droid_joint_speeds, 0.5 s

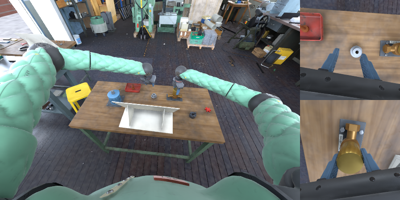R joints 58 43 -72 88 -113 84 -59, 836 -274 941, 0 0 -100, -98 -20 0, 52. L joints 89 22 -112 92 -112 55 61, 858 -37 1014, 34 -12 -93, -34 -94 0, 52. Torso joints 880. Head -3 49. Camera 146 -7 1635, 65 -3 -76, -5 -100 0

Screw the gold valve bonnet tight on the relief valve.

[-0.14, -0.04, 0.22, 0.00, -0.12, 0.11, 1.67, 0.61, 0.00, 0.00, 0.00, 0.00, 0.00, 0.00, 0.00, 0.52, 0.001, 0.00, 0.00]
